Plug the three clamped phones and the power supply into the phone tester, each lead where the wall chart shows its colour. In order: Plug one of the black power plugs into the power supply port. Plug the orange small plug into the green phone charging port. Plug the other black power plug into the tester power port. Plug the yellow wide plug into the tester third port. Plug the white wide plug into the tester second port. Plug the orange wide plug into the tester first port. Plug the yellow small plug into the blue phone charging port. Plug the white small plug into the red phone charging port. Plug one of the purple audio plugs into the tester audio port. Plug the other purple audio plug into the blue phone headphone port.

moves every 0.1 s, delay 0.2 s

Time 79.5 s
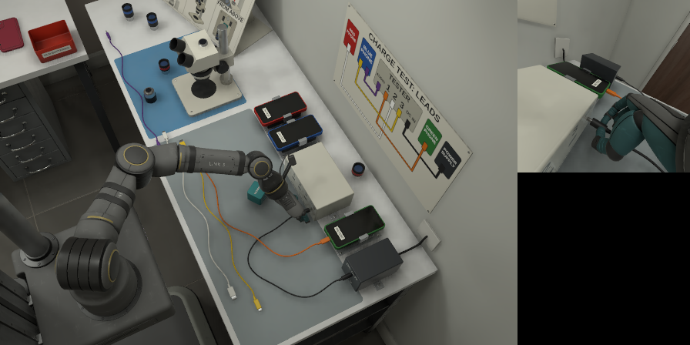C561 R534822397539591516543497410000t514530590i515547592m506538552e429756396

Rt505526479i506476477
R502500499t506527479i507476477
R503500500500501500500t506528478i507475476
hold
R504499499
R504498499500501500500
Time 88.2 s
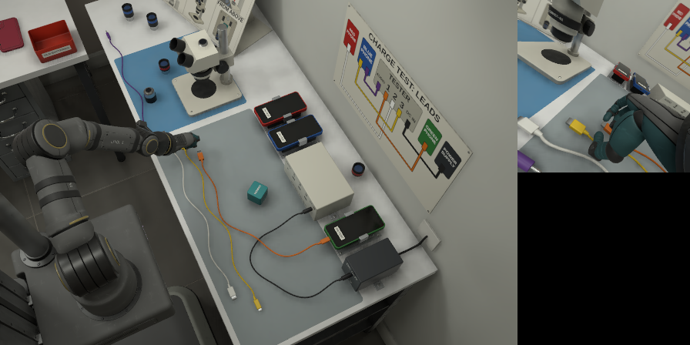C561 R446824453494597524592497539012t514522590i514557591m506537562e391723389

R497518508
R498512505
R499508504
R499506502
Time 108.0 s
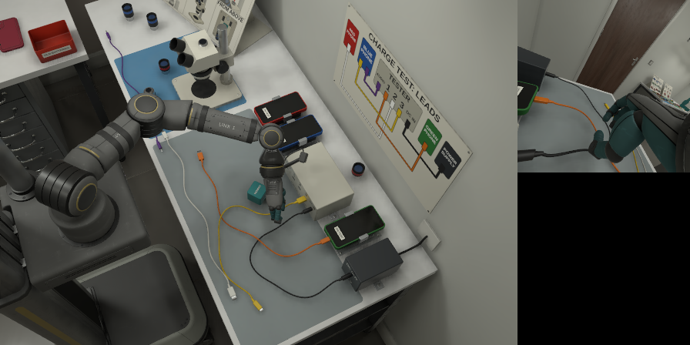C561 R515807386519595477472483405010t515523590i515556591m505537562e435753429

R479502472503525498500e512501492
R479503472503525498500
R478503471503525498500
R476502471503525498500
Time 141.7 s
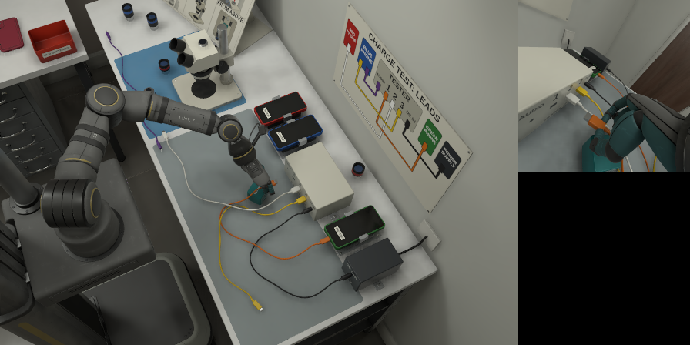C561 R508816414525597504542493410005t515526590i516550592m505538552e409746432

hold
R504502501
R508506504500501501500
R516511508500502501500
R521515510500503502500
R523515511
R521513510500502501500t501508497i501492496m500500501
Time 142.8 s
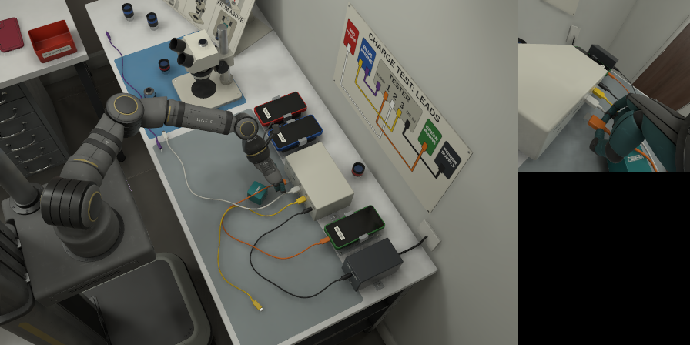C561 R518822419523597503539493408005t515526590i515550592m505538553e421753429

Rt501506497i501494497
hold
hold
hold
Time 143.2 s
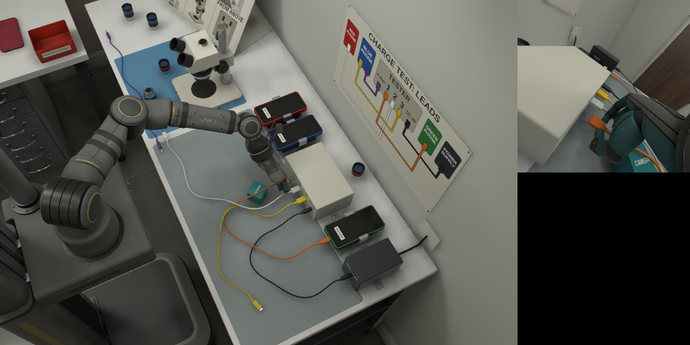C561 R519822419523597503539493408005t515526590i515550592m505538553e422753428

hold
hold
R502500500
R503500500500500499500
R503500501
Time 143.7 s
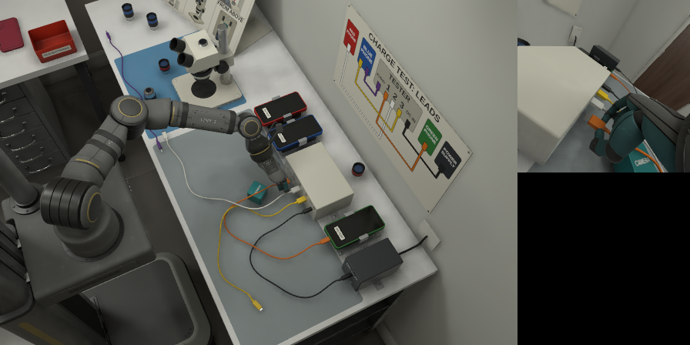C561 R519822420523597503539493408005t515526590i515550592m505538553e422753428

R503500501
R503499500
R503499500
R503499500
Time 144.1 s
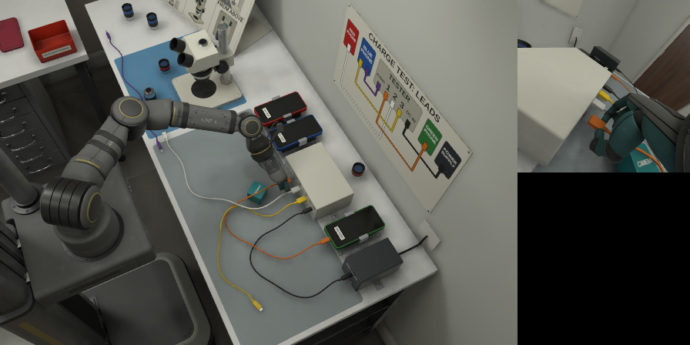C561 R520822420524597502539493408005t515526590i515550592m505538553e423754428

R503500500
R502500501
R502499501
R502499501
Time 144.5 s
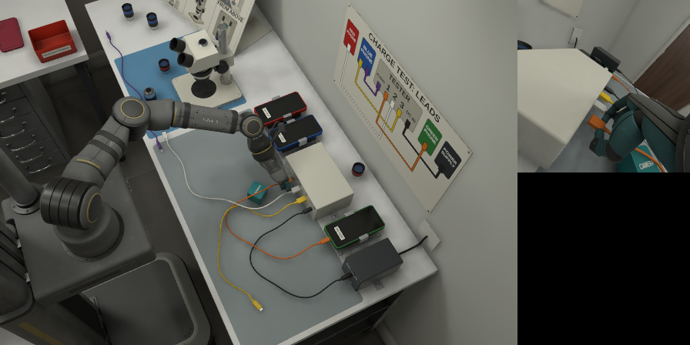C561 R521822420524597503539493408005t515526590i515550592m505538553e424754428

R503500501500501500500
Rt501508497i501492496
Rt501509496i501491495
Rt502511495i502489494
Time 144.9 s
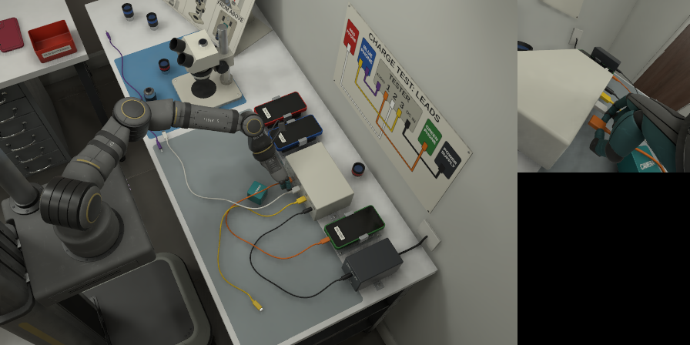C561 R521822420524597502538493408005t515526590i515550592m505538553e425754428

Rt502512494i502488493
Rt502514493i503487492
Ri503486492
Rt503518490i504483488
Rt504526482i506476480
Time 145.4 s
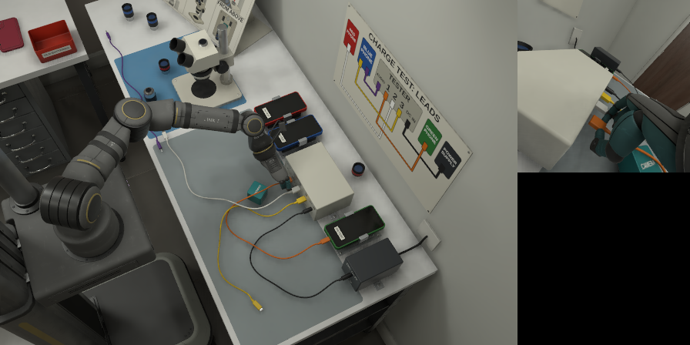C561 R521822421524597502538493408005t514526590i515550592m505538553e425754427

Rt505527481i507475478
R502500500499500500500t505528480i507474477
R502500501
R503500500499501499500
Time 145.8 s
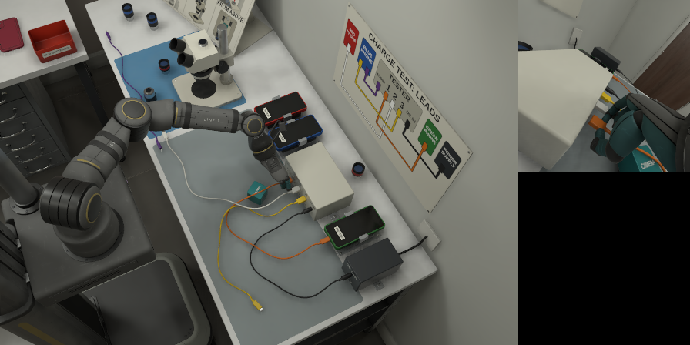C561 R521822421524597502538493408005t515527590i515551592m505538553e425754427

R504500500
hold
R505499499
R505499500499500500500
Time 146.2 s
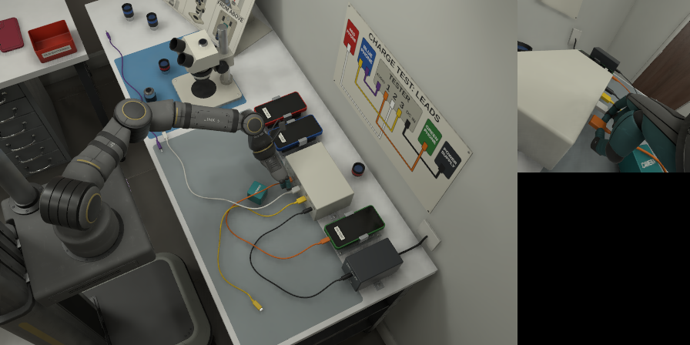C561 R521822421525597501537491408004t514527590i515551592m505538553e425755427

R505498501499501500500
R505499501
R505500501499501499500
hold
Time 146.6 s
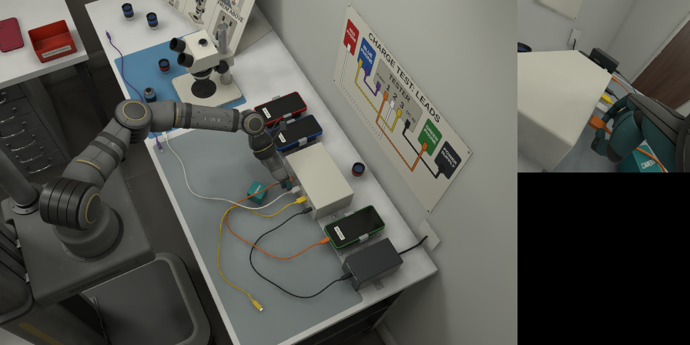C561 R521822421525597500536491407004t514527590i515551593m505538553e426755427

hold
hold
hold
hold
hold
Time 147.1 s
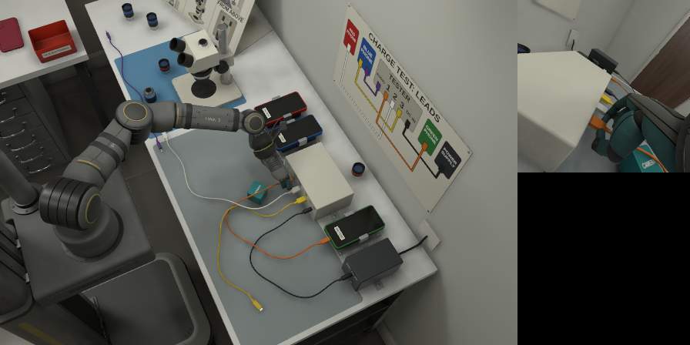C561 R522822421526597499536489407004t513527590i515551593m505538553e426756427

hold
R505500501
R506500502500500500500
R506500503499500500500
R506501503
R507502503499500500500
hold
R508501503
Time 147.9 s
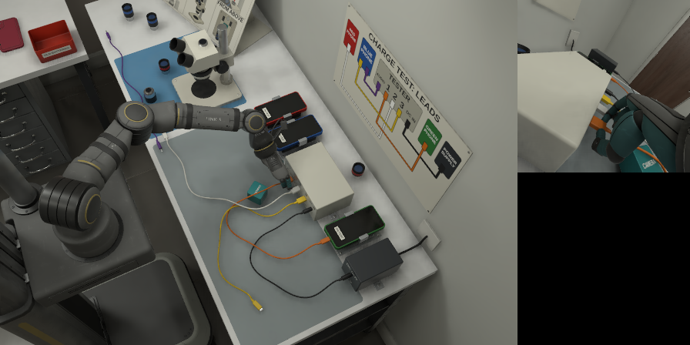C561 R522822421525597498535489407004t513528590i515551593m505538553e427756426

R508500502500500500500
R508499502
R506499502
R506500502
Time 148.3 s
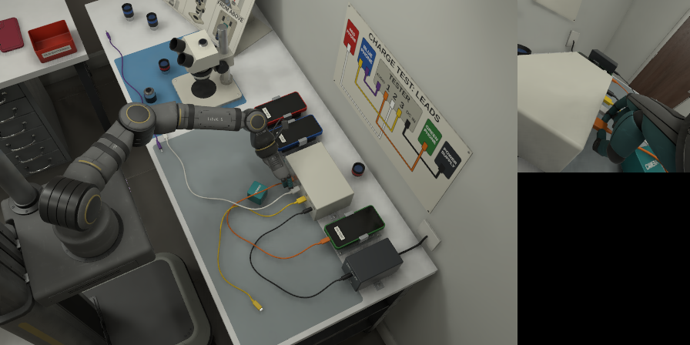C561 R523822422526597497535488407004t512528590i515551593m505538553e428757426

hold
R506501503
R505501504
R505501503
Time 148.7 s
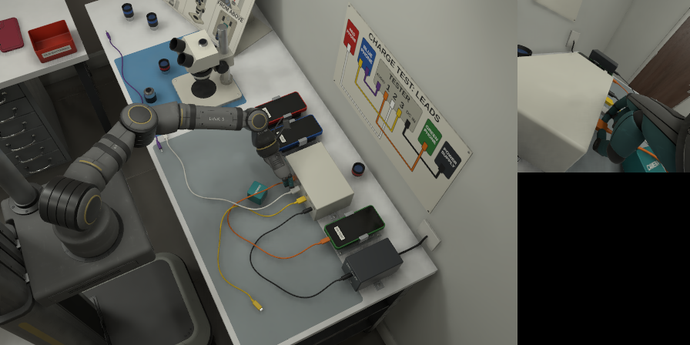C561 R523822422525597497534488407004t512528590i515551593m505538553e429757425

hold
R506500502
hold
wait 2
Rt507527480i507472475
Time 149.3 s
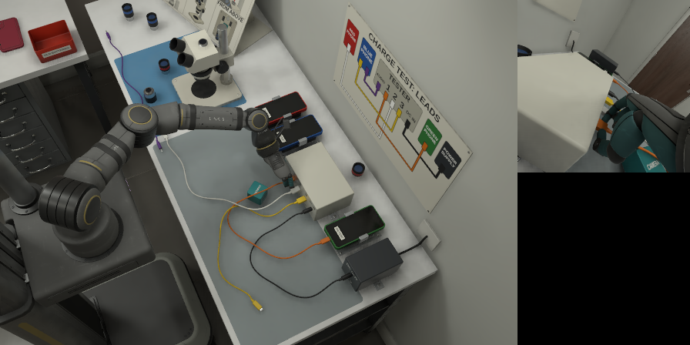C561 R524822422526597497534488407004t511528590i515551593m505538553e429757425

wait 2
R503500501498499499500t504515491i504483489
R501500500495499497500t501500500i500499500
R501500501492499496500t501499500i500501500
R501500500491499495500t501498500i500502500
R500500500491500496500t501498500i500502500
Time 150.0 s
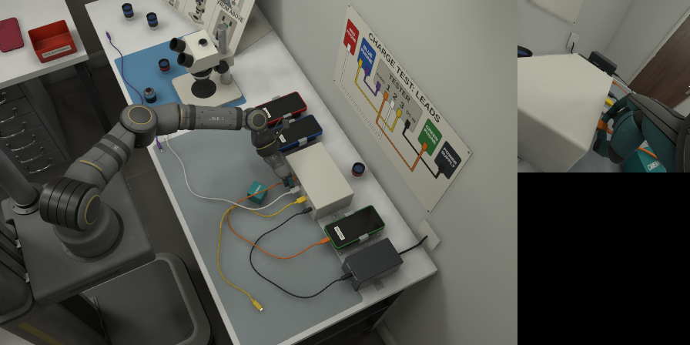C561 R524822422528596493534483408005t511527590i515552593m505538553e428759425

R500499500492500496500t500497500i500503499
R499495499t501496500i500503499m500499503e497508499
R497489498t502498501i500502499m500500505
R491479495m500500505
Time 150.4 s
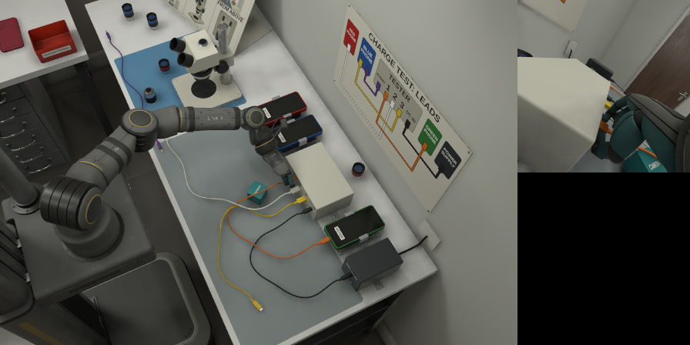C561 R524822422532593484534473410010t512524590i515555593m505537554e428762425

R485471491i500500499m500500505
R476463483500502500500m500499504
R470461475501505500500m500499503
R470469463502511499500m500500502
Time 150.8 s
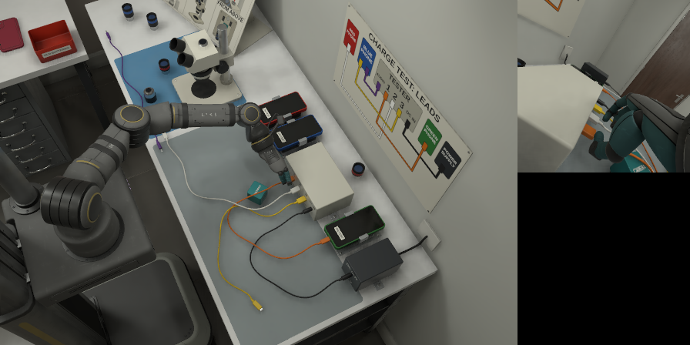C561 R520813420533593484533473410011t514523591i515556592m505537560e420758428

R475481454504517499500
R482493448505522498500e495496501
R487499447505524498500i500499500e506500499
R489502447505525497500e512502498
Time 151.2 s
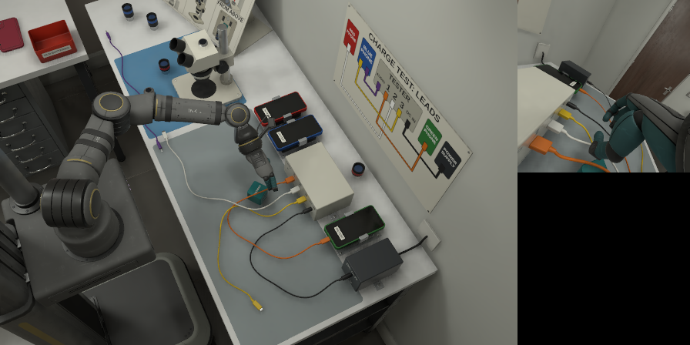C561 R511805407531593483519477405011t514523591i515556591m505537562e412752431

R490503448504525497500
R490503448504525496500
R490503448504524496500
R490503447504524495500
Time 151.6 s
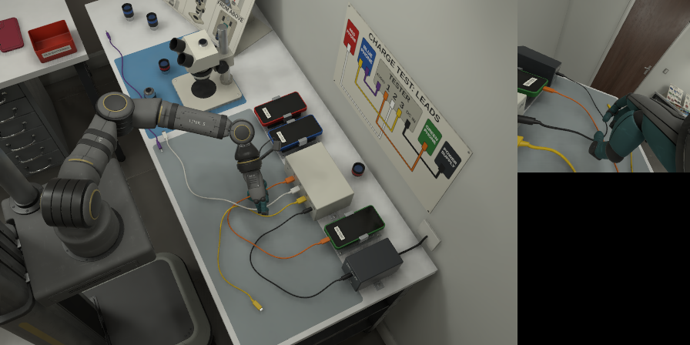C561 R507806390530593479490481402011t514523591i515555591m505537562e416753430

R490503447504524495500
R491503448503524495500
R490503448503524495500
R490503448502524494500
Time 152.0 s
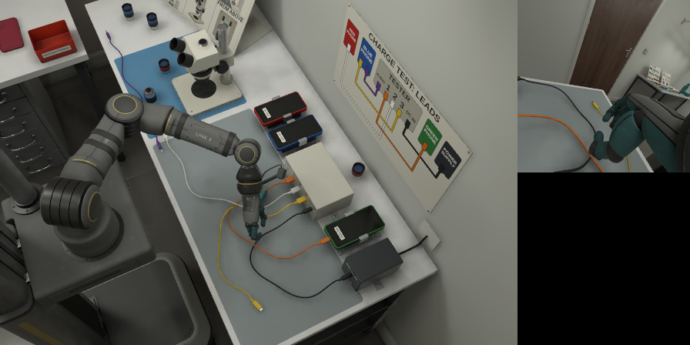C561 R503807372529593476463487408011t514523591i515555591m505537562e423752428

R490503447502524494500e527506488
R490503448501524494500
R491505450501523494500
R492512457500520495500
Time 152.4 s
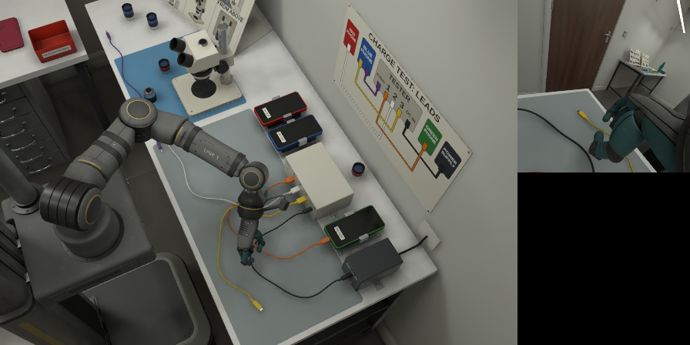C561 R499808355528591470439492421011t514523591i515555591m505537562e431753425

R493519464500517496500
R495525475500511497500
R497527485500507498500
R499524493
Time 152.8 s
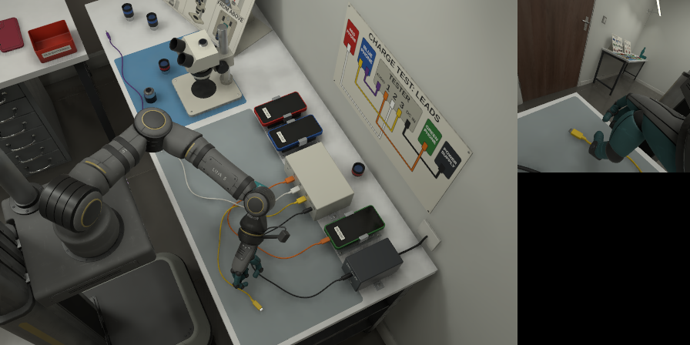C561 R497813342525590465424496435011t514523591i515555591m505537562e439756420

R500518497
R500511499
hold
hold
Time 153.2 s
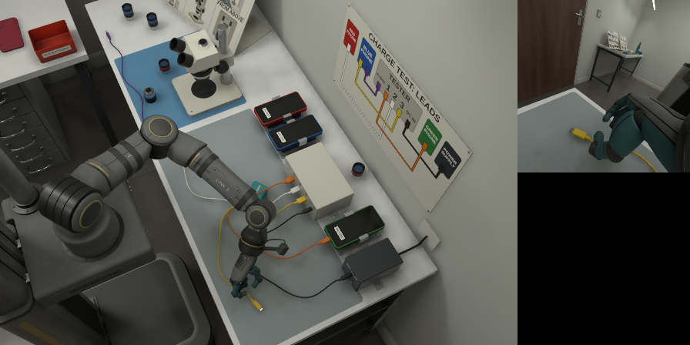C561 R496820341525590464422497438011t514523591i515555591m505537562e441759418

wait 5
R502503498500499500500i500501500
R503508496500498500500
R505515492501496500500
R507521490501495500500
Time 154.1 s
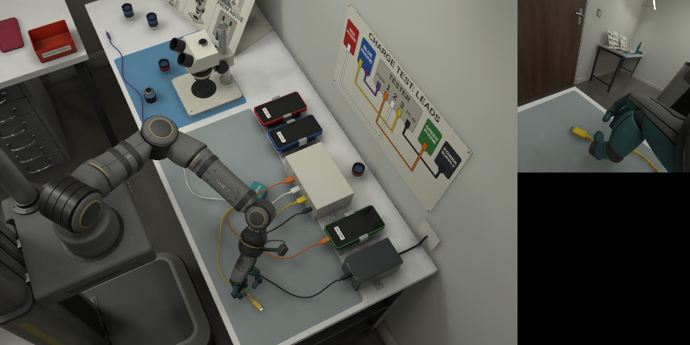C561 R496821340526590464422497437011t514523591i515556591m505537562e441760417

R508523489501495500500
R508522490e510505490
R506517493500498500500e509502492
R504512495
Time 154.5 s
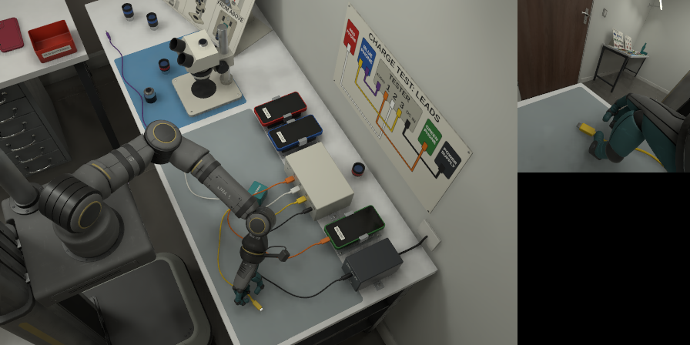C561 R499828337527590466426497433011t514523591i515556591m505537562e443762415

R503508497
R502506498
hold
hold
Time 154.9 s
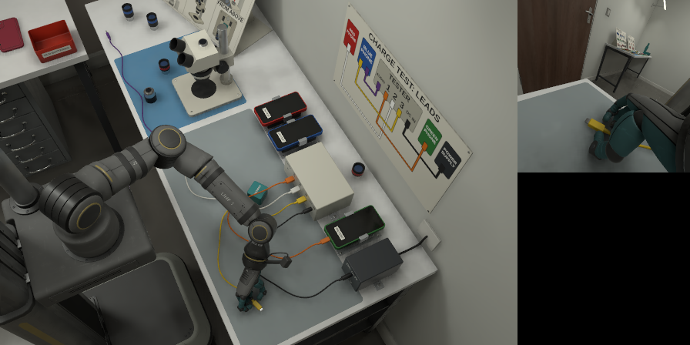C561 R500832336527590466426497432011t514523591i515556591m505537562e445763413

hold
Rt500504500i500495500
hold
Ri500495500
R500501499t500502500i500495500
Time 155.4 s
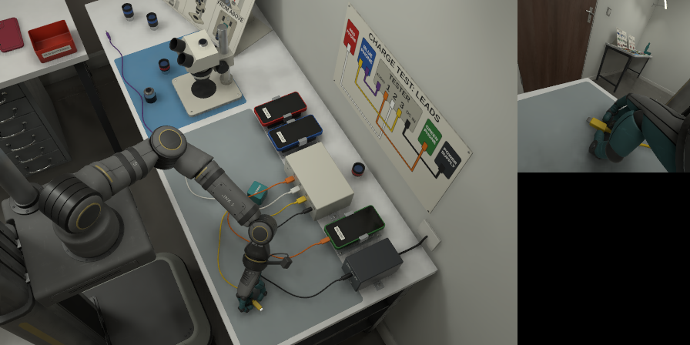C561 R500832336528590466426497432008t514525590i515554592m505537562e445763413

Rt500502500i501495500
Ri500499500
Rt500503498i501496497m500500499
Rt501508496i502491494m500500497
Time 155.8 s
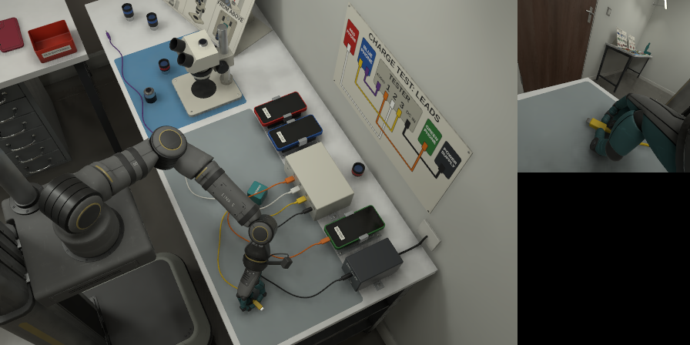C561 R500832336528590466426497432003t515527590i515549592m505537562e445763413

Rt502513493i503486491
Rt501508496i502491495m500500497
Rt500504498i500495497m500500497
hold
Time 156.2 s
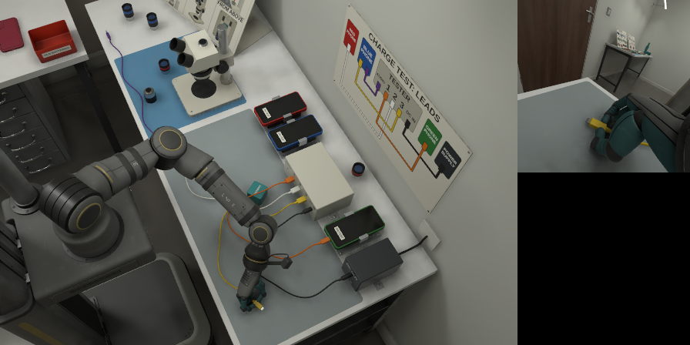C561 R500832336528590466426497432003t515528589i516549591m505537559e445763413

Rm500500497
Rt500506498i501493497
hold
Rm500500498
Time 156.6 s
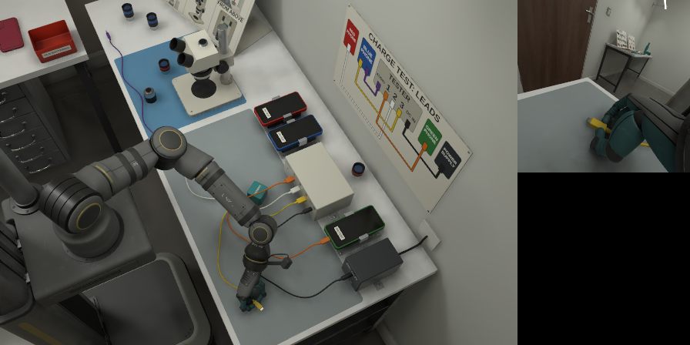C561 R500832336528590466426497432003t515527589i515548591m505537556e445763413

hold
R500495500
R500489500
R501477502
R502467505m500501499
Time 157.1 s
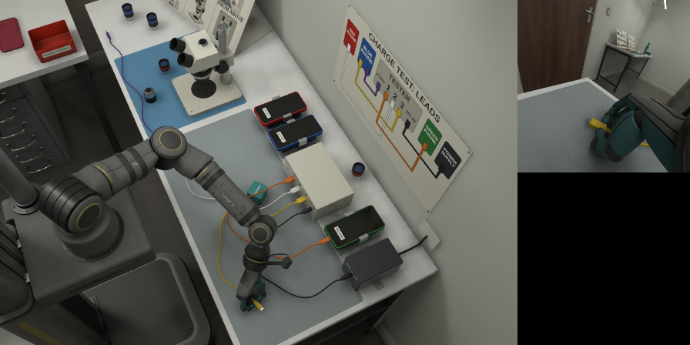C561 R500832336527590466426497432003t515527590i515548591m505537554e445762413

R503456512
R503449521
R500447532500498500500e481474519
R494450541500496500500t501508497i502492496e471477523
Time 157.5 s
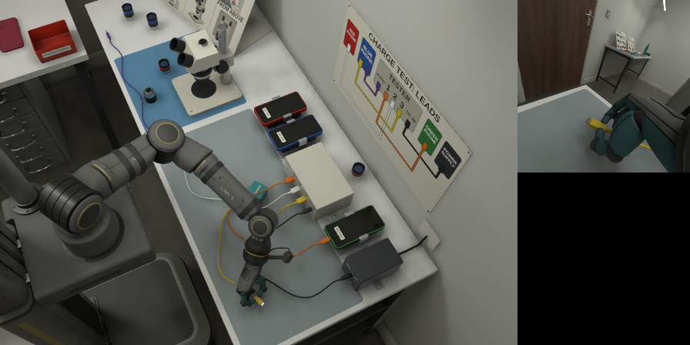C561 R501821338528590466426497432003t515527590i515548591m505538553e443755416

R485461549500493500500t501510496i502491495e458482527
R478472555500491501500t501511495i502489494
R472484557500489501500t502512494i502488493
R470490556500489501500t502514493i502486491
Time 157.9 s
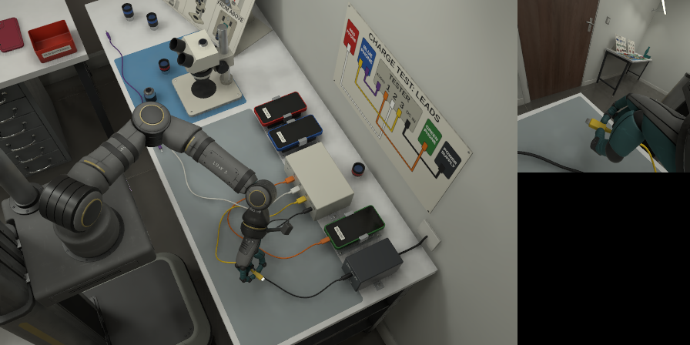C561 R499805352530590468430498429003t515528590i516548592m505538553e432748425

R471495551500489500500
R474496545500490500500
R478497537500492500500
R483498529500493501500e468499503
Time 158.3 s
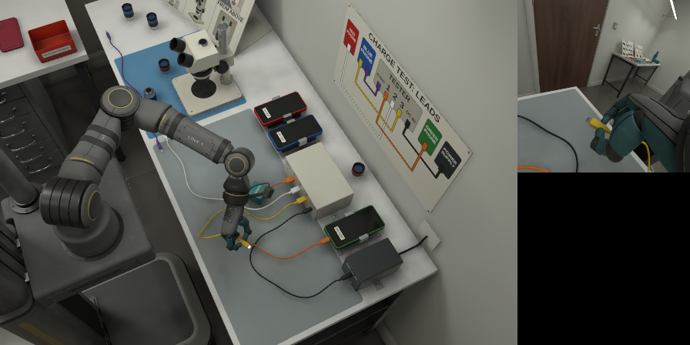C561 R489802370534590472440497420003t515527590i515548592m505538553e413745431

R488499521500495501500
R492499514t501511495i502489494
R496499508t501506497i502493496
Ri501493496
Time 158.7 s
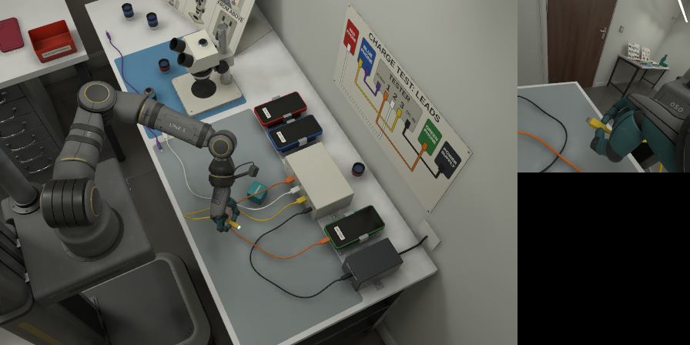C561 R484801380536590474446497416003t515527590i515548592m505538553e404744432

hold
hold
hold
hold
